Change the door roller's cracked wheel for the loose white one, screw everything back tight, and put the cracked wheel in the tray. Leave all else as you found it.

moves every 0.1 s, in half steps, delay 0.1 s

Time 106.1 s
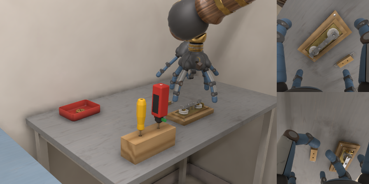C519 R562602597500600500515500401026t500477663i646500657m500523663r354500658e627452616 L559604549500600500428500431196t500611679i610500679m500390679r390500679e534520448

L477480475t500488500i488500500m500511500r512500500
L462470462t500490500i489500500m500511500r511500500
L451462453t500493500i489500500m500511500r511500500e460486461
L447458448t500495500i489500500m500510500r511500500e458482457
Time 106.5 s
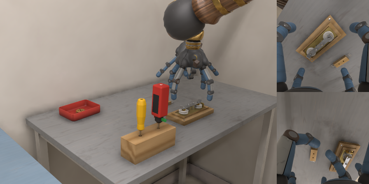C519 R562602597500600500515500401026t500477663i646500657m500523663r354500658e627452616 L554600544500600501428500431176t500597679i598500679m500402679r403500679e530519442

L449458445498500499500t500495500i489500500m500510500r511500500
L452458444t500494500i489500500m500511500r511500500
L454458443t500493500i489500500m500511500r511500500
L455456441t500492500i489500500m500511500r511500500
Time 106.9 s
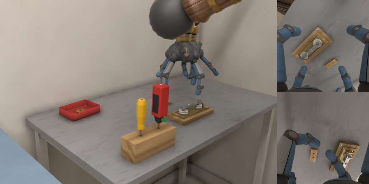C519 R562602597500600500515500401026t500477663i646500657m500523663r354500658e627452616 L542592533500600501428501431155t500590679i584500679m500415679r416500679e520517430

L457456438t500491500i488500500m500511500r511500500
L460458437t500491500i488500500m500511500r512500500e470480448
L461458436497502501500t500491500i488500500m500511500r512500500
L464456435t500491500i488500500m500512500r512500500
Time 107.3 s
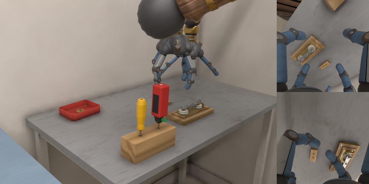C519 R562602597500600500515500401026t500477663i646500657m500523663r354500658e627452616 L533582520500600501428501431130t500579679i570500679m500429679r430500679e513514416

L469456433t500491500i488500500m500512500r512500500
L471456430t500489500i488500500m500513500r512500500
L474458429t500488500i487500500m500513500r513500500e482482441
L480458428t500488500i487500500m500513500r513500500e484482440
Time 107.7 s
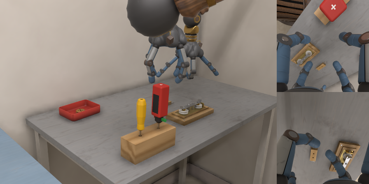C519 R562602597500600500515500401026t500477663i646500657m500523663r354500658e627452616 L525573505500600500427500432104t500567679i555500679m500443679r445500679e508511402

L484460428t500487500i487500500m500513500r513500500e488484442
L488464433t500487500i494500500m500512500r506500500e490486446
L492470442498502499500t500487499i494500499m500507499r506500499e486470452
L493484445t500487499m500504499e483458453
